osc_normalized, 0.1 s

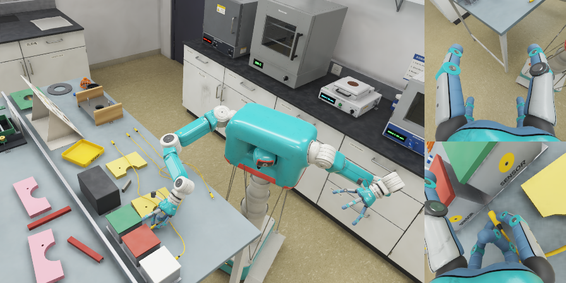R 670 -230 26, 69 -21 -69, -66 19 -72, 67, tips 0 -98 105, 11 0 125, 0 -17 79, -11 0 124. L 240 447 189, 51 -59 -62, -43 -80 40, 126, tips 0 73 123, 73 0 123, 0 -73 123, -73 0 123. Base. Camera 1364 370 1214, -70 -37 -61, -52 85 8

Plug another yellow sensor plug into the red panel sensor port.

[0.023, -0.011, -0.004, 0.000, 0.000, 0.000, -0.07, 0.000, 0.000, 0.000, 0.000, 0.000, 0.000, 0.000, 0.000, 0.000, 0.000, 0.000, 0.000, 0.000, 0.000, 0.000, 0.000, 0.000, 0.000, -1.00, 0.000, 0.000, 0.000, 0.000, 0.000, 0.000, 0.000, 0.000, 0.000, 0.000, 0.000, 0.000, 0.000, 0.000, 0.000]
